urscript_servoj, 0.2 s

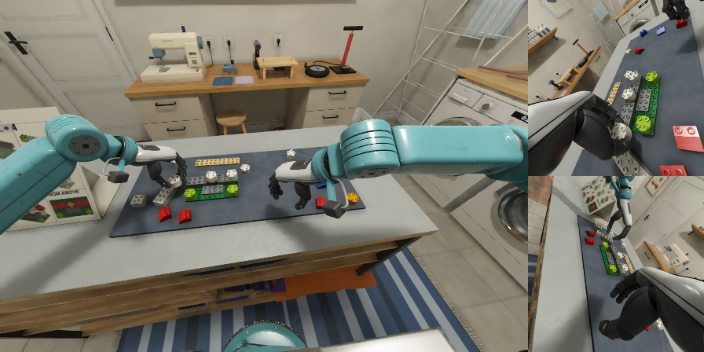R joints 96 51 -88 136 62 -64 46, 410 -98 960, 0 0 -100, 71 70 0, 43, tips 15 18 124, 23 76 126, 6 75 125. L joints 64 51 -48 107 70 -72 4, 532 208 937, -1 0 -100, -75 66 1, 24, tips 15 -27 124, 23 -65 125, 6 -65 125. Torso joints 263. Base. Head -7 47. Camera 165 -9 1317, 68 -8 -73, -12 -99 0
servoj([1.6777, 0.8872, -1.5323, 2.3653, 1.0903, -1.1148, 0.8001]) # right
rq_move(142) # right
set_thumb([0.015, 0.018, 0.124]) # right
set_index([0.023, 0.076, 0.126]) # right
set_middle([0.006, 0.075, 0.125]) # right
servoj([1.1135, 0.8823, -0.8377, 1.8693, 1.2192, -1.2484, 0.0779]) # left
rq_move(192) # left
set_thumb([0.015, -0.027, 0.124]) # left
set_index([0.023, -0.065, 0.125]) # left
set_middle([0.006, -0.065, 0.125]) # left
set_torso([0.263])
set_base([0.000, 0.000, 0.0000])
set_head([-0.1198, 0.8217])

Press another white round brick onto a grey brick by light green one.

servoj([1.6772, 0.8877, -1.5323, 2.3651, 1.0905, -1.1137, 0.7996]) # right
servoj([1.1439, 0.7808, -0.8762, 1.8436, 1.0455, -1.2843, 0.2933]) # left
rq_move(231) # left
set_thumb([0.018, -0.052, 0.116]) # left
set_index([0.022, -0.053, 0.121]) # left
set_middle([0.005, -0.055, 0.121]) # left
set_head([-0.1173, 0.8219])
